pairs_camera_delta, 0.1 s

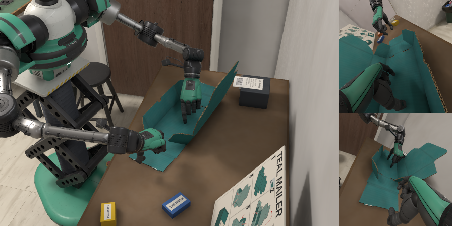R -58 126 1127, 10 64 76, 67 -61 42, 36, tips 15 12 112, 15 81 113, 6 44 74, -10 40 66, -22 39 60. L 64 1 1344, 3 78 62, 14 -62 77, 52, tips 14 0 124, 15 -91 125, 6 -43 74, -10 -41 66, -21 -39 60. Base. Camera 861, -2 -78 -63

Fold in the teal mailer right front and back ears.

R: position x=+0 y=+0 z=+2 rotation rx=+0.6 ry=+0.9 rz=+1.3 grip=-1 thumb thumb_x=+0 thumb_y=+1 thumb_z=+0 index index_x=+1 index_y=-1 index_z=+0 middle middle_x=+0 middle_y=+0 middle_z=+0 ring ring_x=+0 ring_y=+0 ring_z=+0 little little_x=+0 little_y=+0 little_z=+0 | L: position x=+0 y=+10 z=+10 rotation rx=+0.6 ry=-0.2 rz=+0.3 grip=-1 thumb thumb_x=+1 thumb_y=-1 thumb_z=+0 index index_x=+0 index_y=-2 index_z=+0 middle middle_x=+0 middle_y=+0 middle_z=+0 ring ring_x=+0 ring_y=+0 ring_z=+0 little little_x=+0 little_y=+0 little_z=-1
